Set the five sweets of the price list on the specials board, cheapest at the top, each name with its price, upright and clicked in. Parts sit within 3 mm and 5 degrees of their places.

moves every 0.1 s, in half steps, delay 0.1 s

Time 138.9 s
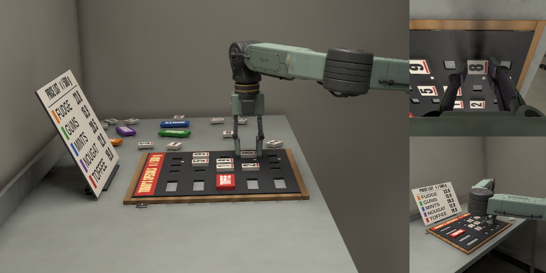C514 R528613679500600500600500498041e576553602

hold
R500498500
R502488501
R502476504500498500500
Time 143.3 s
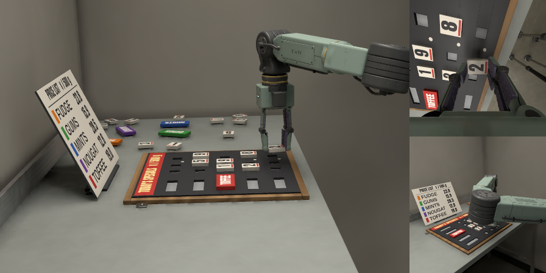C514 R544606660500600500599500513041e595551586

R496520456497518501500
R497514477497510501500
R500504493
hold
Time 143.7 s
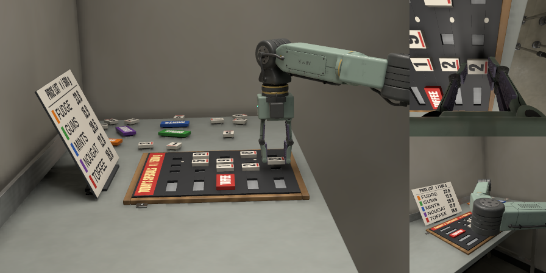C514 R543610649500600500600500498041e602555581

hold
R499506502
R499512502
R501514503
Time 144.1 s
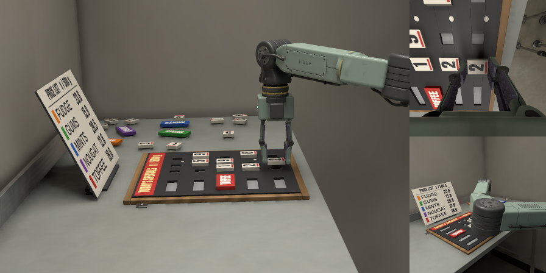C514 R543610649500600500600500498041e602555581

R501516503
R500524500
R500530500
R500534500
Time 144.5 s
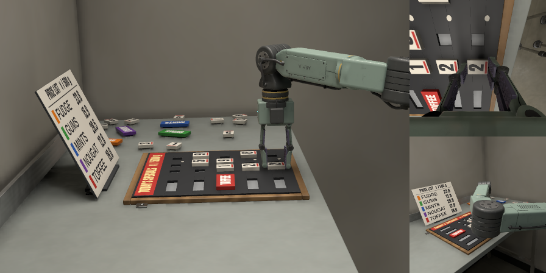C514 R543613649500600500600500498041e602556580

hold
R499516502
R499500502
R499496502
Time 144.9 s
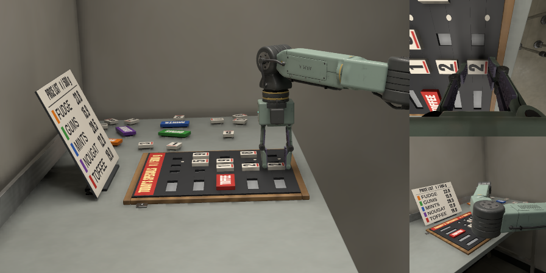C514 R543613649499600500600501498041e602556580

hold
hold
R499496502500500500510
R499498502500500500508
R500498500
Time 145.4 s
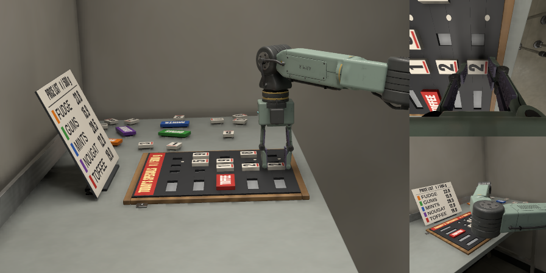C514 R543613649499600500600501498042e602556580

R501496498
R500486500
R499478502
R495474516
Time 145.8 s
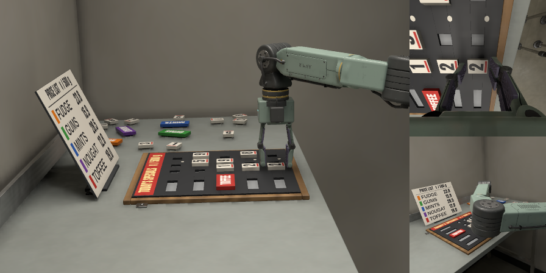C514 R543612649499600500600501498049e602555581

R492474533501500498493
R486478559
R479482581500502500500
R474486601
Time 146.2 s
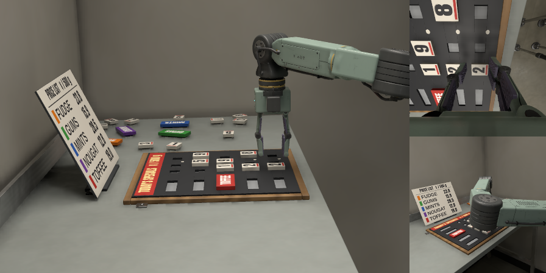C514 R541606656500600500600500498042e596552585

R472488609
R472494612500502500500e421494581
R472498612e425500586
R472500612
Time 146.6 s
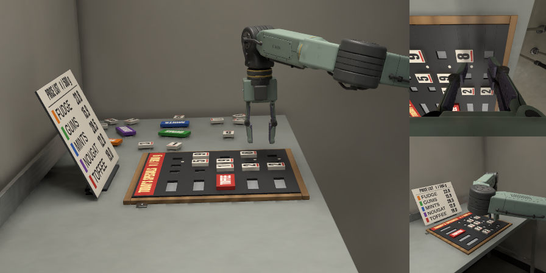C514 R535604678500600500600500497042e579549600

R472500609502502501500
R471500611
R471500611501502503500
R471500611501502503500
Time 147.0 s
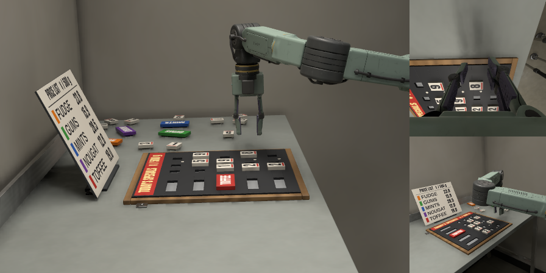C514 R529604702501600500600499496042e566549620

R471504611
R471508611502502501500
R471512611
R472516605
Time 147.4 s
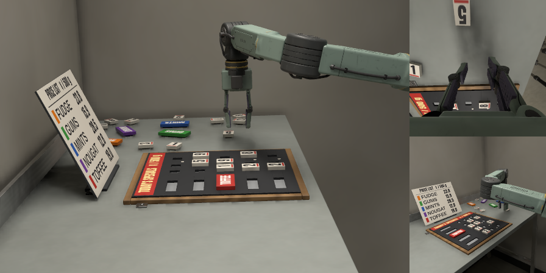C514 R523604726501600500600499494042e558549643

R475518592501502503500
R482520569
R488520544
R490514520
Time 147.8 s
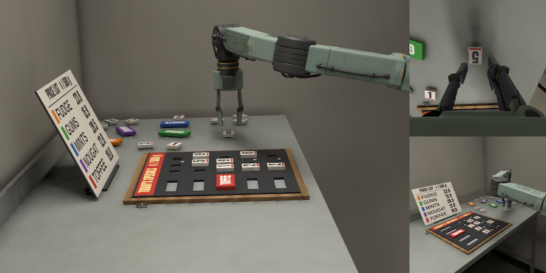C514 R518608746501600499600499493042e556552664

hold
hold
hold
hold
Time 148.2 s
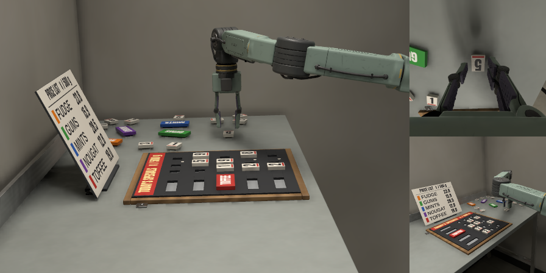C514 R517610748500600500600500493042e556553667

R501512498
R501526498
R501528498
R500522500500500500481
